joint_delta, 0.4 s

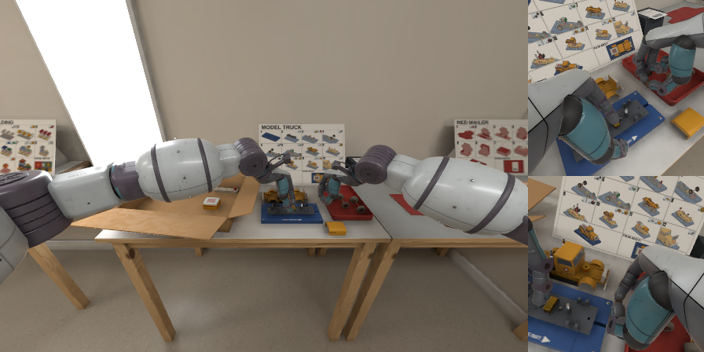R joints 110 56 -73 102 62 -58 59, 848 -220 58, 4 31 -95, 100 -5 2, 0, tips 24 45 132, 27 72 135, 9 55 79. L joints 121 31 -86 97 74 -55 62, 797 -94 74, -21 -37 -90, -95 29 10, 16, tips 22 -33 153, 23 -84 154, 9 -54 93. Torso joints 291. Base. Head 0 28. Camera 267 0 468, 88 0 -47, 0 -100 0

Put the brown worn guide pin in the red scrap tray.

R483508504434559533394500t501508497i502493496m500500500 L547512515489510443535495t500496500i500503501m500500501 T502 B500500500
